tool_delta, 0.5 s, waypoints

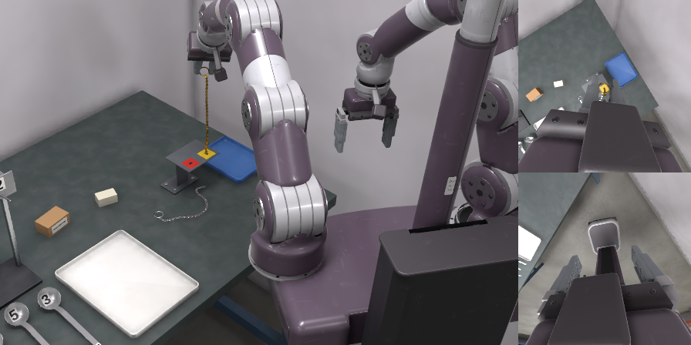R 251 870 1229, 0 100 0, 97 0 22, 94. L -95 851 1485, -16 84 53, 98 9 15, 23. Camera 2065, 2 61 79, 100 -4 0

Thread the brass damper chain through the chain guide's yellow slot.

R500500500500500500500 L491502509500500500477
